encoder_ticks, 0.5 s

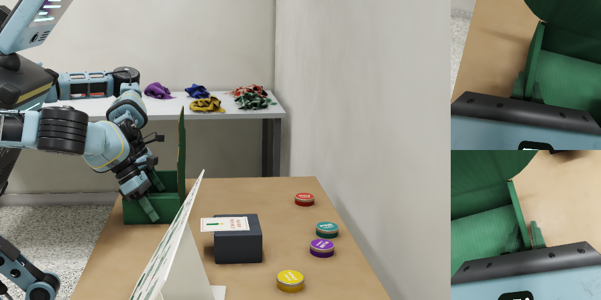R joints 125 24 -116 113 52 -78 100, 529 -117 27, 52 -16 -84, -7 -99 14, 21. L joints 122 32 -113 118 48 -73 100, 514 121 24, 52 2 -86, 3 -100 0, 9. Torso joints 363. Base. Camera 730 -1390 582, -1 96 -28, 100 0 -1
3467,2324,734,3329,2643,1155,3187,21,3436,2409,762,3394,2594,1221,3187,9,363,0,0,2048

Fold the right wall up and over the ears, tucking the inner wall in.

3440,2303,719,3301,2621,1149,3201,31,3423,2406,754,3388,2564,1227,3200,0,362,0,0,2048
